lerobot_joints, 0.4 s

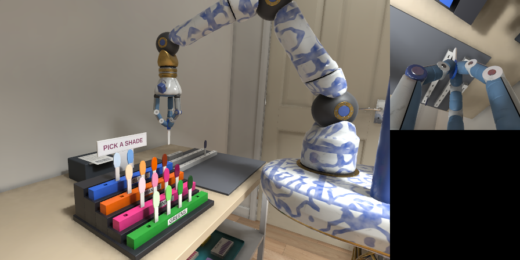R joints -28 28 -14 88 8 67 15, 524 157 205, -2 0 -100, 100 -4 -2, 0, tips 0 -8 146, 5 6 144, -6 6 144. Torso joints 515. Base. Camera 28 758 325, 53 -83 -18, -84 -55 3
{"j1.pos": -28.4, "j2.pos": 27.5, "j3.pos": -14.0, "j4.pos": 87.9, "j5.pos": 7.6, "j6.pos": 66.5, "j7.pos": 15.0, "grip.pos": 0, "thumb_x.pos": 0.0, "thumb_y.pos": -7.5, "thumb_z.pos": 145.6, "index_x.pos": 4.9, "index_y.pos": 5.8, "index_z.pos": 144.2, "middle_x.pos": -6.3, "middle_y.pos": 5.8, "middle_z.pos": 143.9, "t1.pos": 515.4, "forward.pos": 0.0, "left.pos": 0.0, "turn_left.pos": 0.0}

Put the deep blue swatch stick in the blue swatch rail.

{"j1.pos": -38.5, "j2.pos": 30.7, "j3.pos": -10.9, "j4.pos": 81.8, "j5.pos": 7.7, "j6.pos": 69.7, "j7.pos": 29.2, "grip.pos": 6, "thumb_x.pos": 0.0, "thumb_y.pos": 10.5, "thumb_z.pos": 134.4, "index_x.pos": -11.9, "index_y.pos": -8.0, "index_z.pos": 130.8, "middle_x.pos": 10.5, "middle_y.pos": -5.9, "middle_z.pos": 131.0, "t1.pos": 515.3, "forward.pos": -0.1, "left.pos": 0.0, "turn_left.pos": 0.0}
